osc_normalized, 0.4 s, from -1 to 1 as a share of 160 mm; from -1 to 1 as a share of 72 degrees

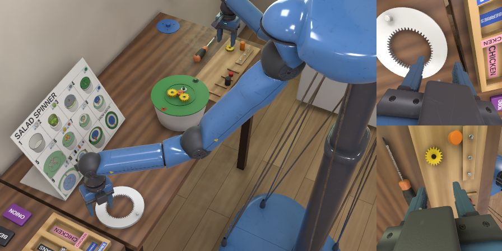R 508 -413 93, 0 1 -100, -100 0 0, 52. L 509 521 57, 1 0 -100, 51 86 0, 56. Base. Camera -179 1187 1458, 32 -59 -74, -88 -48 0

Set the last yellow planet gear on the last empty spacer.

[0.014, -0.275, -0.148, -0.003, 0.004, -0.100, -0.11, 0.000, 0.000, 0.000, 0.000, 0.000, 0.000, -0.20, 0.000, 0.000, 0.000]
